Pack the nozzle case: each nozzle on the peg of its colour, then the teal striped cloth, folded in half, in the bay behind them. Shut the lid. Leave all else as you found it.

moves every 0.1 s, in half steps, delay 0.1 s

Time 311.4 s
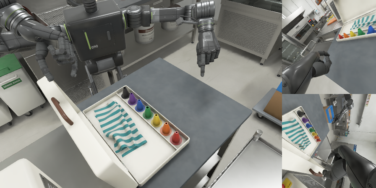C546 R439573338520567429590516541025t515519625i515575626m507543575r490540566l479539559e355576393 L558623408504599485500515599000t533422594i529390621m505459564r490462559l478463554e562609510

R474514463 L551498556496486506500
R481508483 L527498531
hold
L498498500
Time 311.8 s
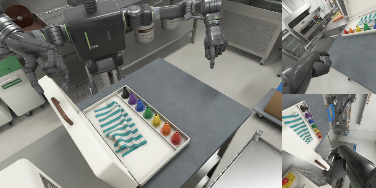C546 R436575333520567429590516541025t515519625i515575626m507543575r490540566l479539559e354578393 L565623415502599484493516598000t533422594i529390621m505459564r490462559l478463554e561608518

hold
R500502500t500503500i500496500
R502510490498498500500t500505500i500494500
R505522478t500505500i500494500
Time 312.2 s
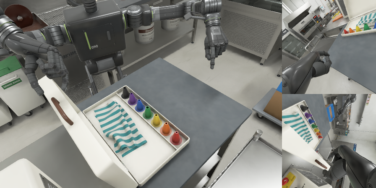C546 R436577331520567428589517541019t515522625i515571626m507543575r490540566l479539559e354579392 L565623415502599484493516598000t533422594i529390621m505459564r490462559l478463554e561608518

R505526470t500505500i500495500
R505526470t500504499i500495499m500500499
R503520478t501511498i502487497m500500497r500500498l500500499 L496496502500498500500
R503512488t500501499i500497499m499500500r501500500l500500501 L496496502
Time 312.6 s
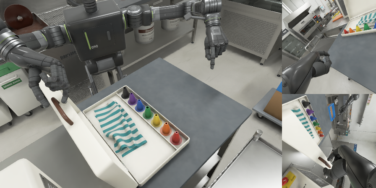C546 R438582325521567428589517541010t516528624i516564625m507543573r490540566l479539559e357582390 L565623415502599484493516598000t533422594i529390621m505459564r490462559l478463554e561608518

R510502504496500502500t499499501i499503501r500500501
R521494517496500504500m500500502r500500501l500500501e506484506
R536488534494502510500e520472505
R550486548493502514500e528470507
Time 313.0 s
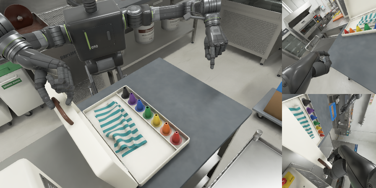C546 R442582328518566427589521540014t515526625i515566626m506543575r490540566l479539560e359579391 L565623415502599484492516598000t533422594i529390621m505459564r490462559l478463554e561608518

R567490561489500519500
R575494569489502521500t501502499
R579504573489502521500
R581512572489502521500
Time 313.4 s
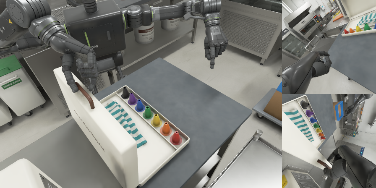C546 R458581341508562422585537537013t515527624i515566626m506543575r490540566l478539560e370572392 L565623415502599484492516598000t533422594i529390621m505459564r490462559l478463554e561608518

R579524571487502523500e571466517
R577530569487502523500e575468521
R575540569487502523500e579478520
R571548567487502521500e583486520
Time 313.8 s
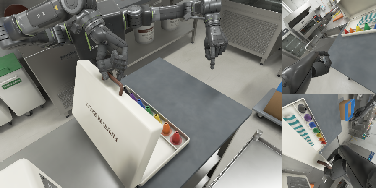C546 R475587355497554416578554532012t515527624i515566626m506543575r490540566l478539560e386566396 L565623415502599484492516598000t533422594i529390621m505459564r490462559l478463554e561609518

R567558563487504521500e585494522
R563566557487504521500e589500524
R560574553487504523500t500499500e589508528
R554578550487504523500e591530522
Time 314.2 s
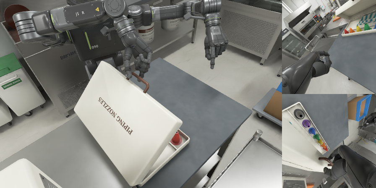C546 R488601367486545412569568524013t515527624i515567626m506543575r490540566l478539560e404566401 L565623415502599484492516598000t533422594i529390621m505459564r490462559l478463554e561608518

R548586546487504521500e589558512
R542584538487504519500i500499499e580576506 Le500494502
R531582533489502517500e570580505
R523574527489502517500e561574511
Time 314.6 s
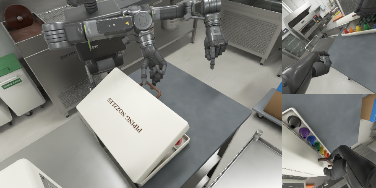C546 R498619375478534409559580515014t515526624i515567625m506544575r490540566l478539560e420580402 L565623415502599484492516598000t533422594i529390621m505459564r490462559l478463554e561608518

R517564519491502512500e546568510
R513554515492502510500e539556512
R506542510494502508500e529542511
R504530508494502506500i500498500
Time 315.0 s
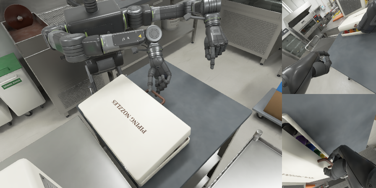C546 R501631378473527407552585510014t515526624i515568625m506544575r490540566l479539560e428592404 L565623415502599484492516598000t533422594i529390621m505459564r490462559l478463554e561608518

R500520504496500504500
R498512504498500502500e508520504
R498508502498500502500e508520504
R498508502e510520504
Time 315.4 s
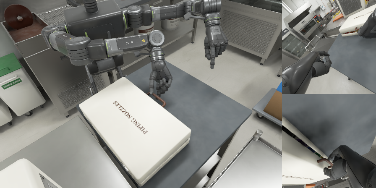C546 R502635378472524407550586508014t515527624i515567626m506543575r490540566l478539560e430595405 L565623415502599484492516598000t533422594i529390621m505459564r490462559l478463554e561608518

R498506502
R498506502500500502500
R498504502i501497499
R498504502
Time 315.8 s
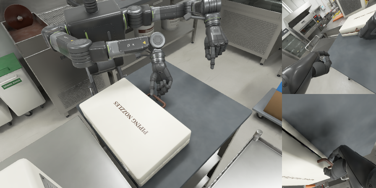C546 R502636378472524407548587508014t515527624i515567625m506543575r490540566l479539560e431597405 L565623415502599484492516598000t533422594i529390621m505459564r490462559l478463554e561608518

R498504502498500500500
R498504502
R498504502498502502500
R498504502
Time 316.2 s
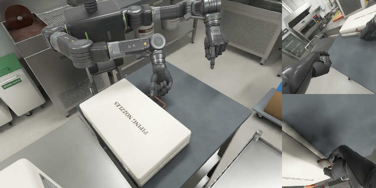C546 R502638378471522407548588506013t515527624i516566625m506543575r490540566l479539560e432598406 L565623415502599484492516598000t533422594i529390621m505459564r490462559l478463554e561608518

R498504502i499499500
R496504502
R496502500i499501501
hold
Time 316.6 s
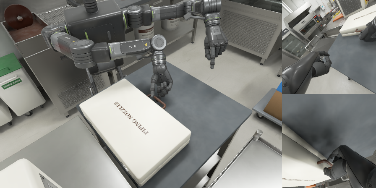C546 R502639379471522407547588506013t515527624i515566625m507543575r490540566l479539560e432599406 L565623415502599484492516598000t533422594i529390621m505459564r490462559l478463554e561608518

Ri500501500
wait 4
R494496502
hold
hold
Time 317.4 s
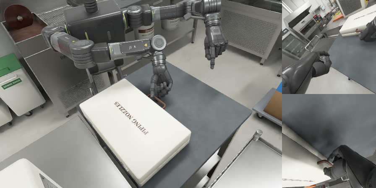C546 R502639379471522407547588506013t515526624i515567625m506543575r490540566l479539560e432599406 L565623415502599484492516598000t533422594i529390621m505459564r490462559l478463554e561608518

R498498500
hold
R498498502t500495500i500506500
R498496506
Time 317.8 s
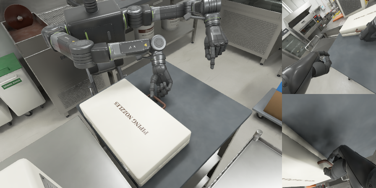C546 R502639378471522407547588506013t515526624i515567625m506543575r490540566l479539560e432599406 L565623415502599484492516598000t533422594i529390621m505459564r490462559l478463554e561608518

R501494512
R503492520
R506488534
R508482552
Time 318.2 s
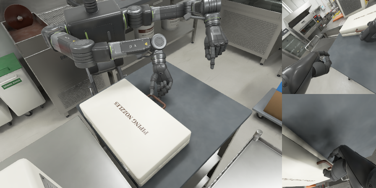C546 R503638383471522407547588506021t515522624i515572625m506543575r490540566l479539560e433598407 L565623415502599484492516598000t533422594i529390621m505459564r490462559l478463554e561608518

R501464560504500494500
R485442557513500483500
R468428543519500477500e463446478
R459424534521500477500e451422478
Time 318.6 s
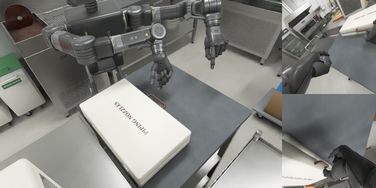C546 R502630393473530408554583511021t515522624i515572625m506543575r490540566l479539560e431592406 L565623415502599484492516598000t533422594i529390621m505459564r490462559l478463554e561608518

R461430530517502479500e453424484
R469444525515502483500e460440492
R479462517512500489500e472462495
R488480507e490482500
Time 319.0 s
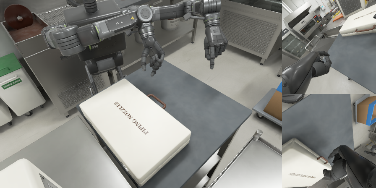C546 R496617399478543413565573521021t515522624i515572625m506543575r490540566l479539560e422579404 L565623415502599484492516598000t533422594i529390621m505459564r490462559l478463554e561608518

Re502498502
hold
hold
hold
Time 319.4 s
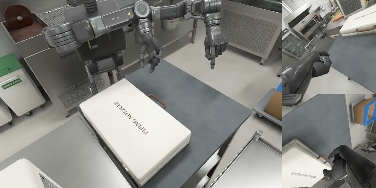C546 R495616399479545413565573522021t515522624i515572625m506543575r490540566l479539560e421578404 L565623415502599484492516598000t533422594i529390621m505459564r490462559l478463554e561608518

hold
hold
hold
hold
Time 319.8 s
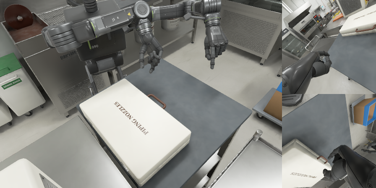C546 R495617399479545413565573522021t515522624i515572625m506543575r490540566l479539560e421578404 L565623415502599484492516598000t533422594i529390621m505459564r490462559l478463554e561608518

hold
hold
hold
hold
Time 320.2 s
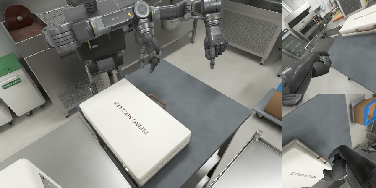C546 R495616399479545413565573522021t515522624i515572625m506543575r490540566l479539560e421578404 L565623415502599484492516598000t533422594i529390621m505459564r490462559l478463554e561608518

done
